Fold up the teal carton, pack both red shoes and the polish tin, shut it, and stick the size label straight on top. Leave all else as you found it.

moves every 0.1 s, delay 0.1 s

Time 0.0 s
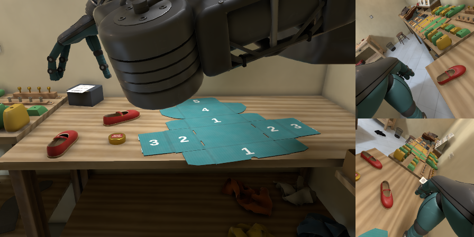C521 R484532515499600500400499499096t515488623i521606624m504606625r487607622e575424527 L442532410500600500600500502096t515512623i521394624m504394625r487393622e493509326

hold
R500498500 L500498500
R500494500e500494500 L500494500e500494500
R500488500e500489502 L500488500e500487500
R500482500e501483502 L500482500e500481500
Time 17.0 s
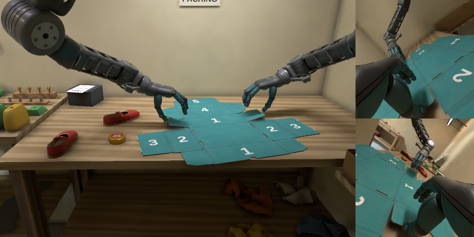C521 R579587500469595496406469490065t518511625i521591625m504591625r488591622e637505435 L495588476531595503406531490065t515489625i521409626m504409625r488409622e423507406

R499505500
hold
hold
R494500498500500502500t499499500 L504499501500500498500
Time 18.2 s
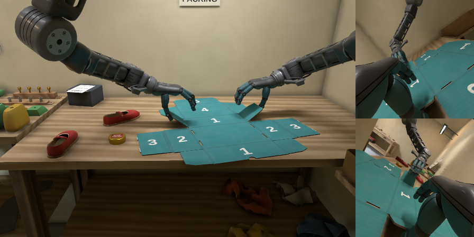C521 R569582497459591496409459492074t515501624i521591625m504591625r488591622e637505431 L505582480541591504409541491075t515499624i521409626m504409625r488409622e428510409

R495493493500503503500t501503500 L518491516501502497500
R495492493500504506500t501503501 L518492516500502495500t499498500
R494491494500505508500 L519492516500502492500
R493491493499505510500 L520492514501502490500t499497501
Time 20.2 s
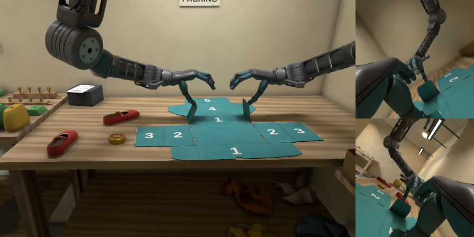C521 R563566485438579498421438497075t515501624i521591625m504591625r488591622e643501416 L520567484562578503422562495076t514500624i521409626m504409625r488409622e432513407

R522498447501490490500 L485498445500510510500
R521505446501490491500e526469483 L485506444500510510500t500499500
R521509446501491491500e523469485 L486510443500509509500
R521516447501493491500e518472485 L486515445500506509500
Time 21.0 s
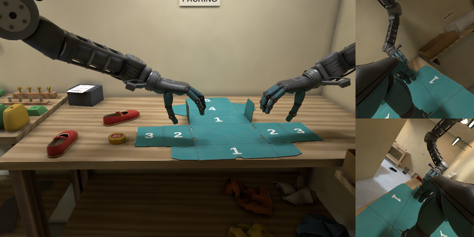C521 R582576441464593492409463480073t515502624i521591625m504591625r488591622e659479401 L506576438536593495408537512073t515497624i521409626m504409625r488409622e415495389

R513518472501500495500 L491518471501500505500
R507510485 L495510485
L498504495500500501500
R500500501500500499500
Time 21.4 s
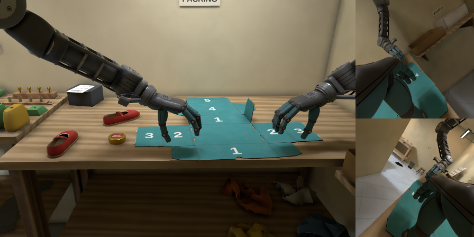C521 R586582431469595493407468479073t515502624i521591625m504591625r488591622e659477398 L502583428531595496406531512073t515497624i521409626m504409625r488409622e414492385

hold
hold
R498503500500499500500 L498503496500499500500
R496507500500498500500 L497507494500498500500
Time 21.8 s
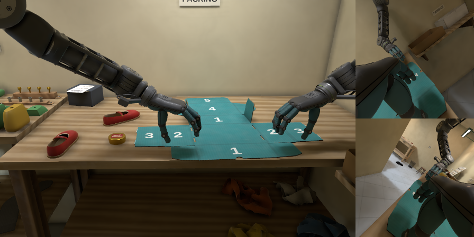C521 R586582432470595493407469479073t515502624i521591625m504591625r488591622e659477398 L502583428531595496406531512073t515497624i521409626m504409625r488409622e414492385

R495512499 L498512494
R497515499 L501515499
R499516500 L502516501
R499515500 L502514500
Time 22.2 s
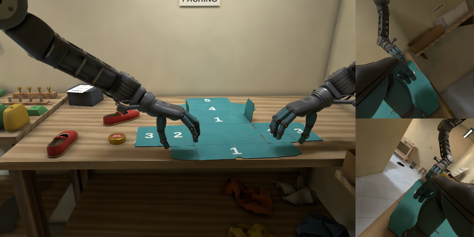C521 R585588432470595493408469478073t515502624i521591625m504591625r488591622e655483397 L502588426531595496405531510073t515497624i521409626m504409625r488409622e417494384

R499509500 L501509500
R500503500
Rt500500501 L500503500
hold
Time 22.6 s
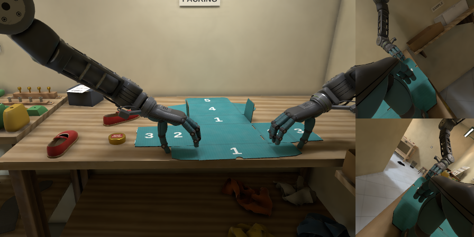C521 R585590432471595493407470478073t515503624i521591625m504591625r488591622e654484397 L502591426530595496405530510073t516497624i521409626m504409625r488409622e418495385

R499502499 L501503499
R495503499 L504503500
R491503498 L509503500
R488503498t499501500 L512503500
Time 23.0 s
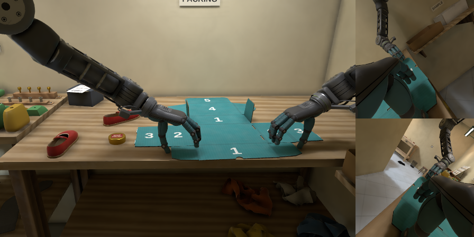C521 R584590432471596493407471478075t516500624i521591625m504591625r488591622e654484397 L503591426529596496405530510075t516500624i521409626m504409625r488409622e418495385

R487502498t498504500 L513503500t498495501
R490500498t498508501 L509500500t498493501
R494496499t498510501 L505497500t498490501
R496493499t498511501 L503494500t498490501
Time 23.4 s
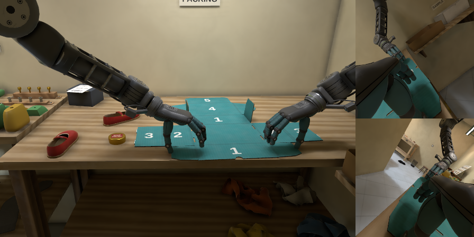C521 R580590431472596493407471478080t516496624i521591625m504591625r488591622e654485397 L506590426529596496405529510079t515503624i521409626m504409625r488409622e419497385

R496491500t498513501 L503491500t498488501
R496489500t498514501 L504489500t498486501
R495488499t498515501 L505487501t498485501
R493487499t497517501e505493504 L506487501t498484501
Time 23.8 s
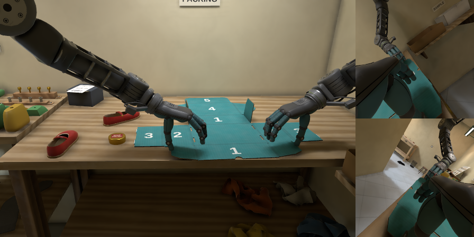C521 R580586431471596493407470478080t516496624i521591625m504591625r488591622e656482397 L506587426530595496405530510080t515504624i521409626m504409625r488409622e418495384

R492487499t498518501 L508487501t498482500
R490486499t498520500 L509486501t498481500
R489487499t498521500 L511486501t498479500
R487487498t497522500 L513487501t498479500
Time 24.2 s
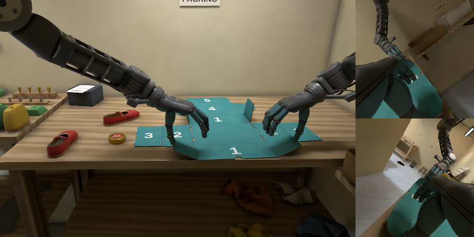C521 R578581431472596493407471478079t516496624i521591625m504591625r488591622e658479399 L508582426529596497405529510079t516503624i521409626m504409625r488409622e417493384

R489490498t497522500 L511490500t498478500
R505498499t497523500 L494498499t498477500e497497499
R523508501t497523499 L476508497t498477499
R528517502t498518499 L471517497t499481499
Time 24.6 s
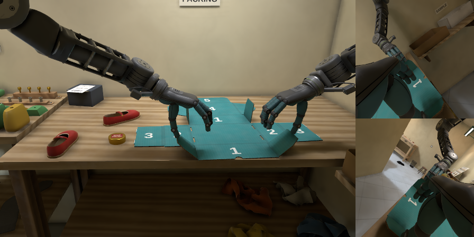C521 R579578431472596493407471478068t514508624i521591625m504591625r488591622e660476399 L507579426529596497405529510068t514492624i521409626m504409625r488409622e415491383

R523521502t500506500 L476521498t500494500
R512523501t502488501 L489523499t501511501
R502522500t502484501 L499522500t501516501
R498514500t502486500 L502514500t501514500
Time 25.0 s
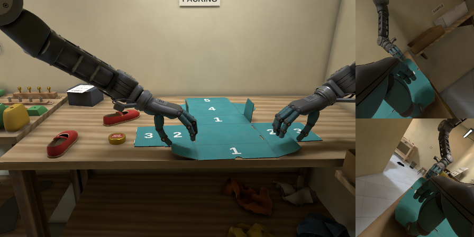C521 R587587432470595493408469478062t514513624i521591625m504591625r488591622e656482398 L500588426531595496406531510062t514486624i521409626m504409625r488409622e416493385

R499505500 L501505500
hold
hold
R494499499499500503500 L505499501500500498500
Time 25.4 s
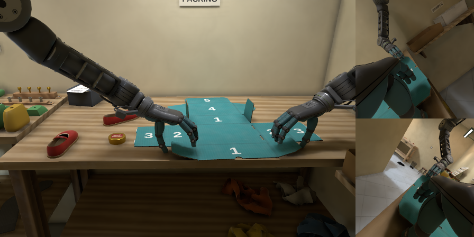C521 R586590432470595493408469478072t515503624i521591625m504591625r488591622e655483398 L500590426531595496406531510072t515497624i521409626m504409625r488409622e416494385

R488498499499500505500 L509498502500500495500
R486495500499500506500 L512495502499500494500
R488491500498500505500 L512492501499500495500
R488487500499500504500 L512487501500500496500
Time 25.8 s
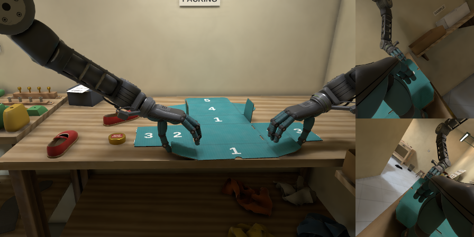C521 R582588431464593491410463478073t515502624i521591625m504591625r488591622e653485397 L504588426537593496408537510073t515497624i521409626m504409625r488409622e418495385

R488485499499500503500 L512485501500500497500
R486485499499500503500 L513484501500500497500
R483486499499500503500 L516485502499500497500
R481487499499500504500t499502501 L519486502499500495500t500498501
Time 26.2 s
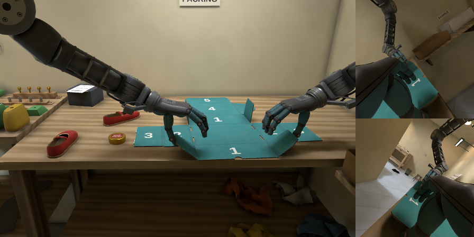C521 R576582431459591490412458479074t515502624i521591625m504591625r488591622e654484397 L510582427541591496410541510074t515498624i521409626m504409625r488409622e418495384

R480487499498500507500 L520488502499500493500
R479488499497500511500t499503501 L521488502499500489500
R478490499497500515500 L522490502499500485500t501497501
R477495499495500519500 L523496503498500481500
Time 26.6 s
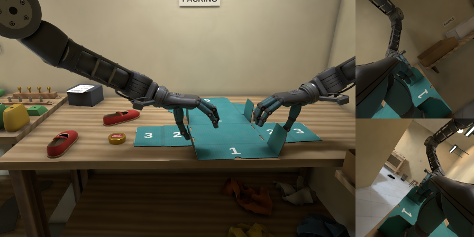C521 R567576431449585487417447480074t515502625i521591625m504591625r488591622e651488395 L519577427552585494415553509075t515499625i521409626m504409625r488409622e423499384

R477502500494500521500t500503500e473530502 L523502504498500478500t501496500
R481513500495500518500e471532506 L518513504498500481500
R487522500497500514500t500503500e471529508 L512521502499500486500
R493524500498500509500 L506524501499500491500
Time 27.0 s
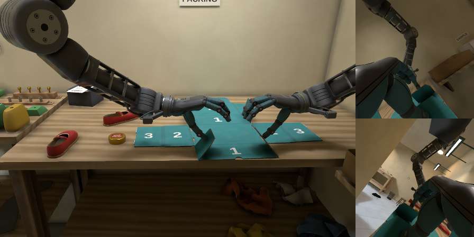C521 R558578430428567482435426484072t515504625i521591625m504591625r488591622e639501397 L528579428574567492433574507071t516495625i521409626m504409625r488409622e436508387

R498521500499500505500 L502521500499500495500t499500500
R501513500 L499513500500500498500t499501500
R502503500t500498499 L498503499t499503500
R501488499500500496500t500493499 L498488499500500504500t498507499
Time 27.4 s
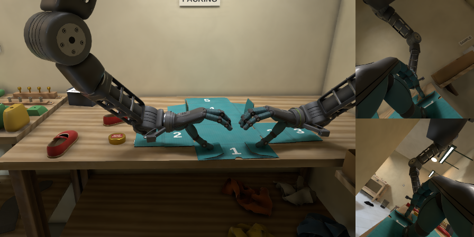C521 R557584431423561481440421485065t515510625i521591625m504591625r488591622e634505399 L529585429579561491439579507065t516490625i521409626m504409625r488409622e440511389

R504471500501500492500t500492499 L496472499501500508500t499509499
R513457503503500488500t500494500 L487457501501500513500t499507499
R522453509504501485500t500496500 L477452505501499516500
R533464520504505484500t500499500e544449505 L463463515501495516500t501500500
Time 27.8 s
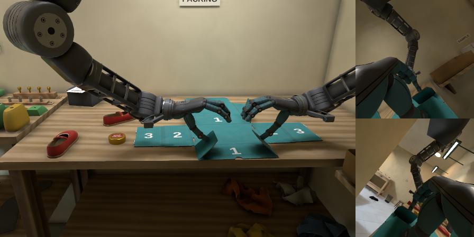C521 R561572431433572483430431483074t515502624i521591625m504591625r488591622e649490395 L525572429569572492428569508075t514499624i521409626m504409625r488409622e425500384

R543480530503509485500t500501500 L452480523500491515500t501498501
R549495537502512486500t500502500 L447495528500489514500
R549504539502512488500 L445504530500488513500
R549513538502511489500 L445513530500489511500t500499500
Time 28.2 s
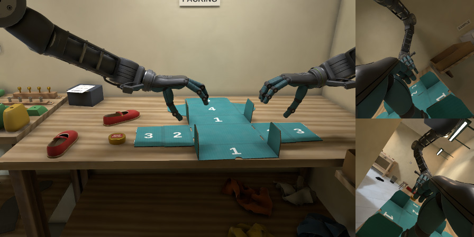C521 R580565444449586494415448492073t515502624i521591625m504591625r488591622e660475399 L504565439551586500414551498074t515498625i521409626m504409625r488409622e411488383

R548520537501508489500 L447520529500491511500
R547527534501505489500e500508515 L450528526499495510500
R543532530501502490500e496515517 L452532523499498510500
R536530524500501492500e494517515 L460530519499499508500
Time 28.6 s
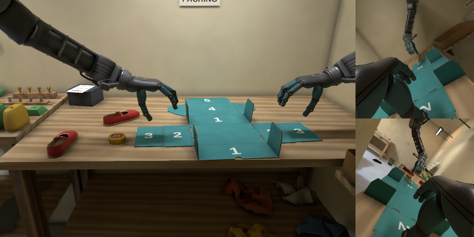C521 R601574459462593500407462500073t515503624i521591625m504591625r488591622e660478404 L481575452538593504408538488073t515497625i521409626m504409625r488409622e408487388

R526525518500500494500 L470525514499500506500
R515523509 L485523507
R504523503 L497523502500500502500
R498521499500500499500 L503521499
